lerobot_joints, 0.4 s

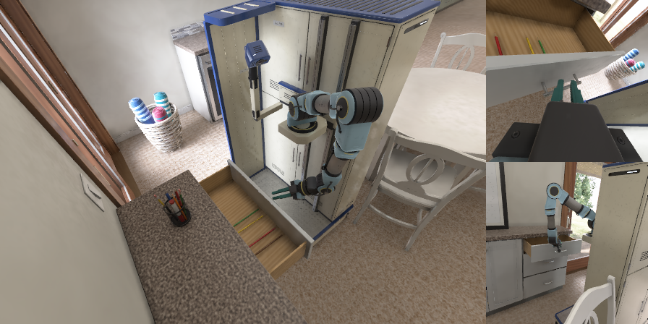R joints 23 54 -7 135 -73 49 159, 294 -427 106, -64 -54 -54, -77 49 41, 13. Torso joints 700. Camera 767 -837 972, -61 35 -71, 58 81 -11
{"j1.pos": 23.3, "j2.pos": 54.3, "j3.pos": -6.6, "j4.pos": 134.8, "j5.pos": -72.8, "j6.pos": 49.2, "j7.pos": 158.9, "grip.pos": 16, "t1.pos": 700.2}

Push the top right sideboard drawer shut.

{"j1.pos": 25.8, "j2.pos": 54.4, "j3.pos": -8.9, "j4.pos": 132.1, "j5.pos": -74.5, "j6.pos": 48.5, "j7.pos": 155.4, "grip.pos": 16, "t1.pos": 700.2}
